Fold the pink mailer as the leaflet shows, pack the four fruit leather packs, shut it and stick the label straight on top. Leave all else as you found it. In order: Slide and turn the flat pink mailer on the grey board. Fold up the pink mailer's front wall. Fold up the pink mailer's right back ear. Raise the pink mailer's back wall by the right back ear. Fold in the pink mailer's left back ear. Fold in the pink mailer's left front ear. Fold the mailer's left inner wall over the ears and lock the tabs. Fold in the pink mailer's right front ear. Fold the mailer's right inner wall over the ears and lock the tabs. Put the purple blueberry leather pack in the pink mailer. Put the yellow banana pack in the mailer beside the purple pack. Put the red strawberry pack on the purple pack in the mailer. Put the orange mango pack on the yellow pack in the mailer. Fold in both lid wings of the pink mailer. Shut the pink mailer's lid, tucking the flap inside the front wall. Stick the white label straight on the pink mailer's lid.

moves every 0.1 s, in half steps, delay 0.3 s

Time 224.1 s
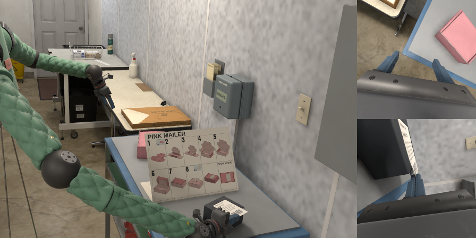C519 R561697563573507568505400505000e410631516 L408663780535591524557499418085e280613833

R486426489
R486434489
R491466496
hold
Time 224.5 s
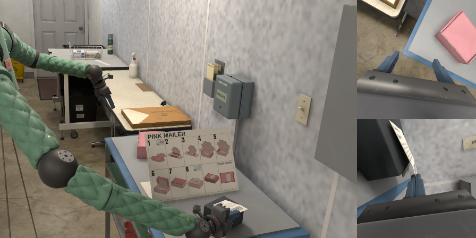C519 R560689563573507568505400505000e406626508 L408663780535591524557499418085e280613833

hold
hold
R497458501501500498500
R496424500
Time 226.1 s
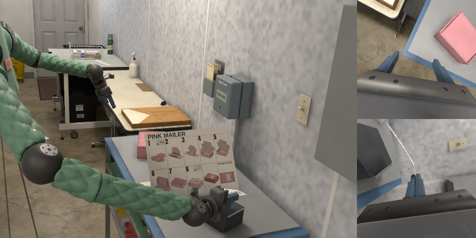C519 R556673559575507566505400504000e398619503 L410663781536591523555500416085e285612840

B502545469
B502551465
B503553464
B503557461
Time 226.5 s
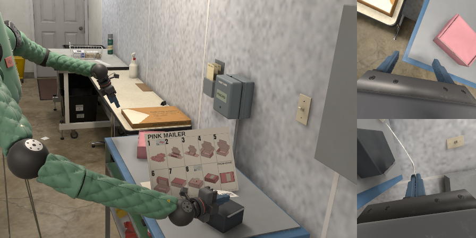C519 R546672555580507560505400504000e382619511 L417663787537591520548500412085e298612856

B503560459
B503561458
B503562457
B504564455
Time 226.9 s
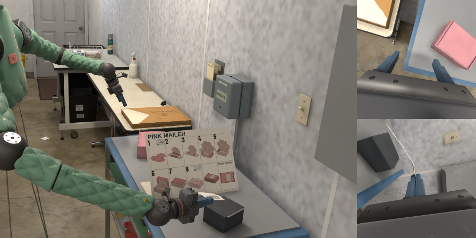C519 R529673548586507550506400503000e362620525 L428663794539591516538500407085e319613877

B504562458
B503563457
B503561457
B503558460
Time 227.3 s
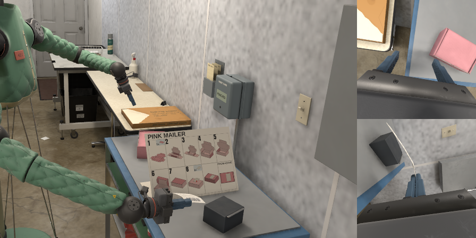C519 R510672544592507539506400503000e341620543 L442663801541591510525500403085e345613897

B503555463
L498498500 B503551465
B502548466
B502543470
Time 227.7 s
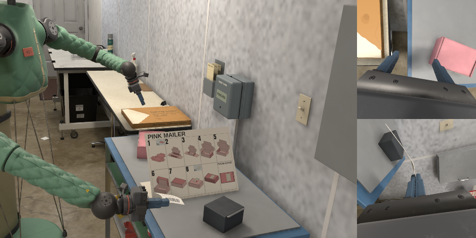C519 R491672543596507527507400502000e324620562 L456663806542591505513499401085e371613913

B502537475
B501532478
B501526482
B501520486
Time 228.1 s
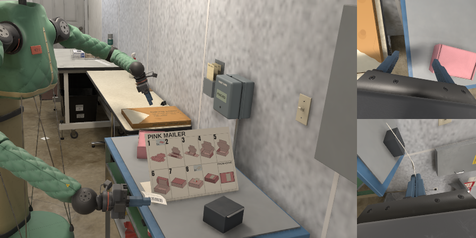C519 R477672543598507517507400501000e312620577 L468663808542591501503500400085e392613923

B500512491
B500506496
hold
hold
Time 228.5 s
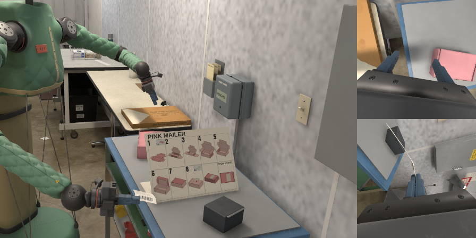C519 R469672544599507512507400501000e307620585 L474663809542591499498499400085e402613927

hold
hold
hold
R473494546498492500500 L495502490498500502460
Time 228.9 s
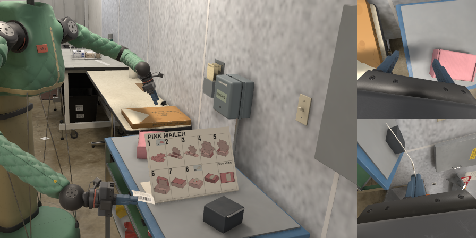C519 R469673543599507512507400501000e307620585 L474663809542591499498500400085e403613927

R447494585498482498500 L491506476498500504460
R433496594498480498500 L488506471498500504460
R432498598498478498500 L490504469498500502460
R435498598496478498500 L492504470496498502460
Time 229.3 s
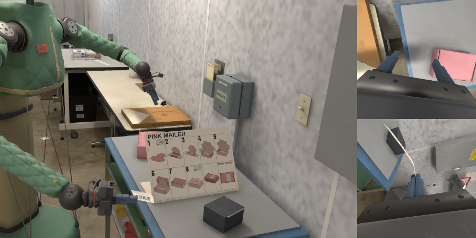C519 R465672549598507516507400502000e300619584 L474664807541591498498499400075e404616925

R437498598496478498500e460482492 L492506472496498504460
R437496598498478498500e463480492 L490508470498500504460
R434496600498476498500e464482494 L490508470498500504477
R434498600498478498500e468484496 L490506472496500504500
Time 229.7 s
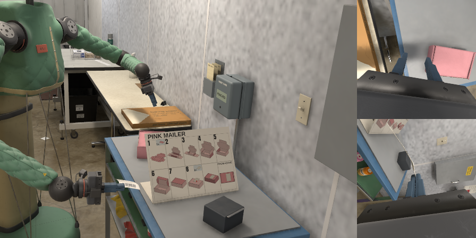C519 R451672570595506531505400505000e286615582 L471665800539592497499497400033e406623920

R434496600498478498500 L490506472496500504500
R436498600496478496500 L490506472498500504500
R442498603496476496500 L492506472498500504500
R458498607498476498500 L492506470496498504500
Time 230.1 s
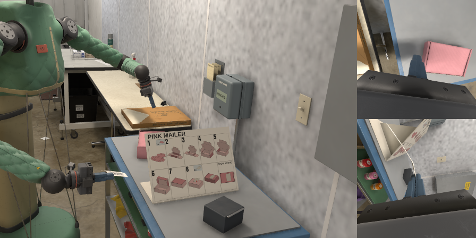C519 R437672591589506545503400507000e276609580 L470667793536593495499495400000e408629914

R472496614498476498500 L490508472
R488498615498478496500 L490508472498500504500
R501498616498478496500e536522504 L490506472498500504500
R507498616498478496500e546522503 L490506471496500504500
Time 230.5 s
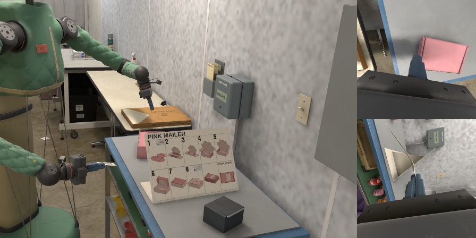C519 R427672614581505559500400510000e272608580 L468669786533594493500493400000e410634908

R508494612498478496500 L492506472496500504500
R506496614498478498500 L490506471
R507496616498478498500 L490504471498500504500
R507496616500478496500 L490504471496500504500
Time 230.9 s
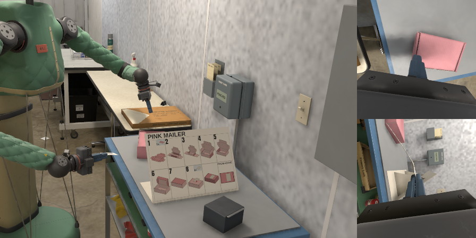C519 R427672635572504570495401511000e277611581 L466671780530595492500492400000e412638904

R508496612500480496500 L490506473496498504500
R508498614498480496500e569526512 L488506473
R510496612498480496500 L490506472498500504500
R522500607498478496500 L490506472496500504500
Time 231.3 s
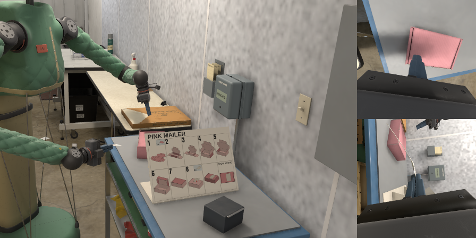C519 R429672660560503580491401510000e286617583 L465672773527596491500490400000e414643897

R536504604498478496500 L490506471496500504500
R551506593498478496500 L490506471498500504500e512514467
R563510585500478496500 L490506469498500504500
R568512576500480496500 L490504471496500504500
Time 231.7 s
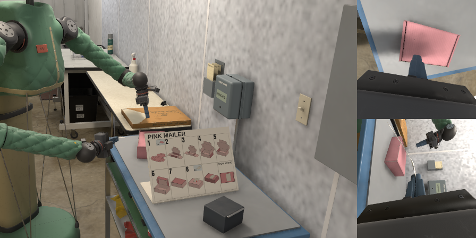C519 R434673687545502589486401510000e306625588 L463675766524596489501488401000e415648890

R573510578500480496500e623526555 L488506471496500504500
R572510576500480496500e624520561 L488504471496498504500
R574512574500480496500e622520569 L488504471
R572514574500480496500e618518575 L488506471498500504500
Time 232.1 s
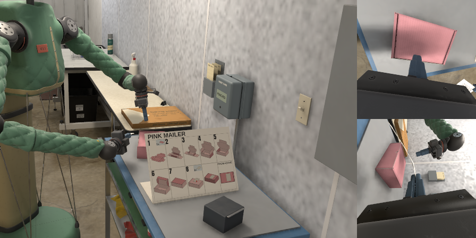C519 R448676705530501595482402507000e330631597 L461676759521597487502486401000e416651884

R572510574500480496500 L490506471498500504500
R570510572498482496500 L490504471496500504500
R572510574500482496500 L488504469
R570512570500480496500 L490504471498500504500
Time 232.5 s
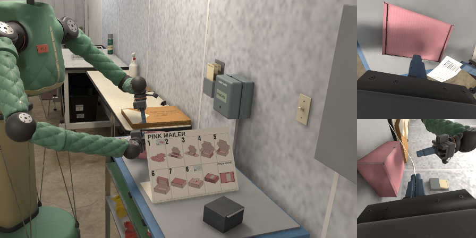C519 R465679721514500599478402503000e355635612 L459678752518597486503485401000e417655878

R568510568500480494500 L488504469498500504500
R540506540 L493500482
hold
hold
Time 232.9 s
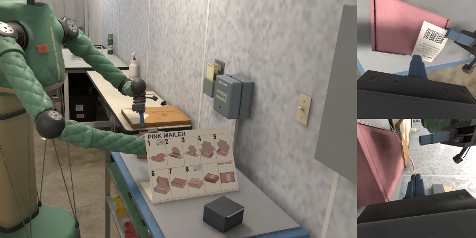C519 R481682737498499600475403499000e376637634 L457680746515598484504483401000e418658872

L494496496
hold
hold
R500498500 L500498500
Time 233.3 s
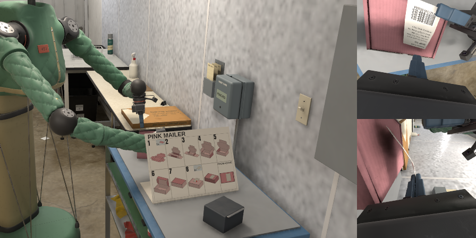C519 R484683740496500600474404499000e378637636 L457680744514598484504483402000e418659871

R500498498 L498498498
hold
hold
hold
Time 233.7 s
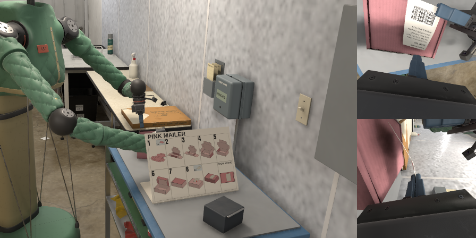C519 R485683740496500600474403499000e378637636 L457680744514598483504483402000e418659871

hold
R498510500 L506526500
R498524500 L514550501
R496528500e514510529 L510536501
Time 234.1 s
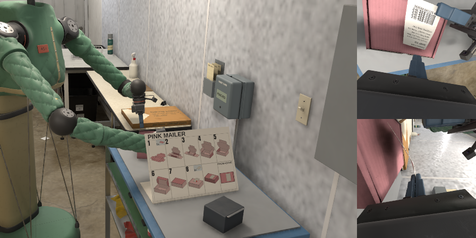C519 R485683740496500600474403499000e378637636 L457680744514598483504483402000e418659871

R496528500
R496528500
R496526498
R496512498
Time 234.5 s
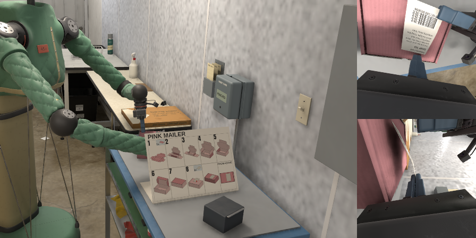C519 R485688740496500600474404499000e379639639 L459688744514598483504483402000e416660871

hold
hold
hold
hold
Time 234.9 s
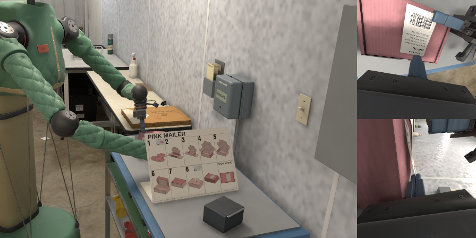C519 R485693740496500600474403499000e379641641 L459688744514598483504483402000e416660871

R496496500
R496494500 L496496498
hold
hold
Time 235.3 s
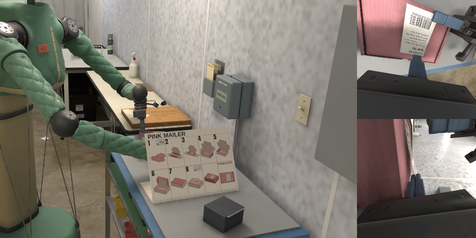C519 R485693740496500600474403499000e379641641 L459688744514598483504483402000e416660871

hold
L508532500
L516564499
L512560499e492510496
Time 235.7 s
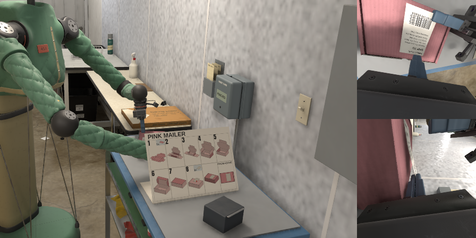C519 R485693740496500600474403499000e379640641 L459687744514598483504483402000e416660871

L506536500e498504496
L500518500
hold
L496512500500500500500
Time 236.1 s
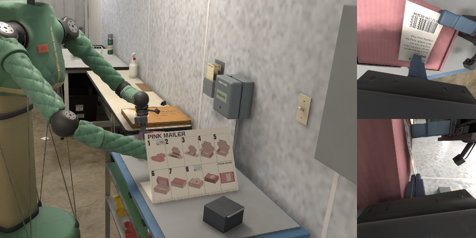C519 R485693740496500600474403499000e379640641 L462698744514598483504483402000e414661872

hold
R498498498500498500514
R496496498500498500512
R496496498500500500500
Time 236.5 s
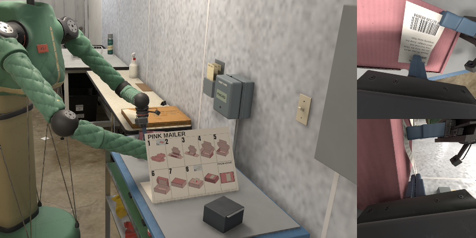C519 R484693740496500600474403499000e379641641 L462698744515597483504482402000e414662872

hold
R500500498
R514498499
R528496500
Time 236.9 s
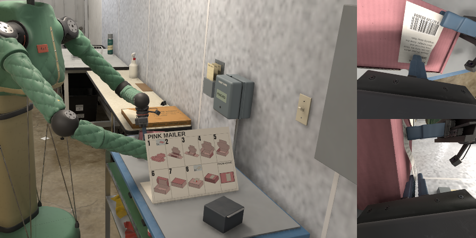C519 R484692740496500600474403499011e379640641 L462698744515597483504482402000e414662872

R536496502
R534492502 L496510500
R536470502 L498496500
R538446500 L506484500
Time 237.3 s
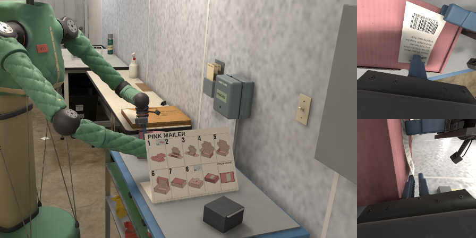C519 R489692740496500600474403499011e383640646 L462698744515597483504482402000e414662872

R542434502 L534480500
R538436502 L554488501
R538436502 L540506502
R536440500 L514522501
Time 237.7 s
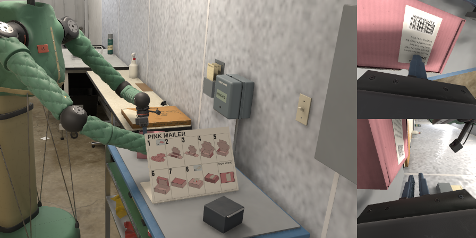C519 R497687741496500600474403499012e387637649 L463698744514598483504482402000e414661871

R520462501 L500518500
R504486500 L498510500
L498496500
L506484500
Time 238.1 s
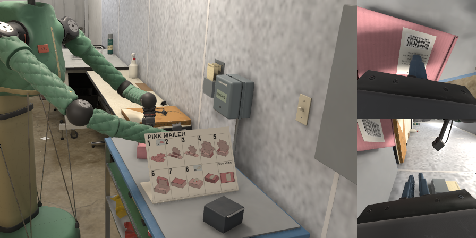C519 R507673741496500600474403499012e394629652 L472698744514597483504482402000e416660870

L534480500
L556488501
L542508502
R496496498 L512522501e505500490
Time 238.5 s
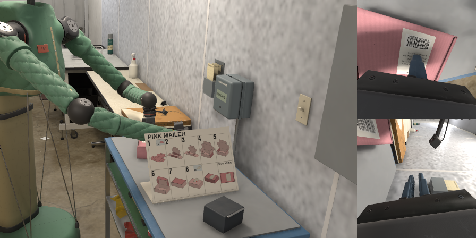C519 R507673741496500600474403499012e394629652 L473697745514598483504482402000e418659869

L498516500
hold
hold
hold
